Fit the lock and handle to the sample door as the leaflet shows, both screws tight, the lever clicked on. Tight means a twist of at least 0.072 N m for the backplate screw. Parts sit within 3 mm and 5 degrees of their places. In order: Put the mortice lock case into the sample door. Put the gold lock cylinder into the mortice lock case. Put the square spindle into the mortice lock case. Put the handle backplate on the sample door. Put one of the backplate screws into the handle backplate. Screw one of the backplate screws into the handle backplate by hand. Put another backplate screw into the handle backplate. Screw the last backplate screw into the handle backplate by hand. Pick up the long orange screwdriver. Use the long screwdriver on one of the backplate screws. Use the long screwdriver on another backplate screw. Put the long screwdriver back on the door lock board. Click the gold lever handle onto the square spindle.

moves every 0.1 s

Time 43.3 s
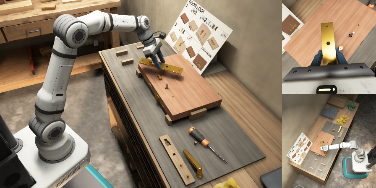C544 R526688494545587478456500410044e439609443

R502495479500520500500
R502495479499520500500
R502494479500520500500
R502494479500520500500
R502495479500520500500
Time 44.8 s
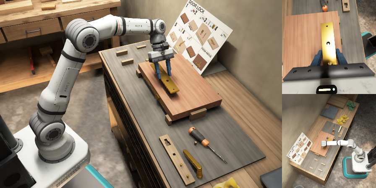C544 R528688473519587454408500461044e448613443

hold
R500501500499501499500
R501504500
R501509500
R501513499
R500514499
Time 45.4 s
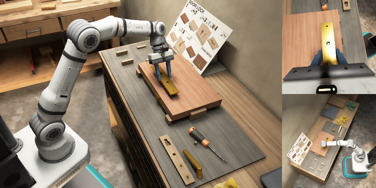C544 R528691473520586453408500462044e449614443

R500512500
R500510500
R500509500
R499508500
R499507500
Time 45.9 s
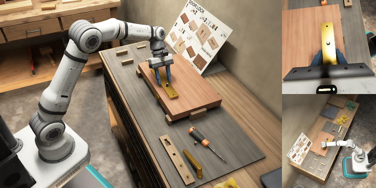C544 R528697473520586453408500462044e450615444

R500504500
R500502500
R500500500
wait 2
R500501500500500500515
R500501500500500500514
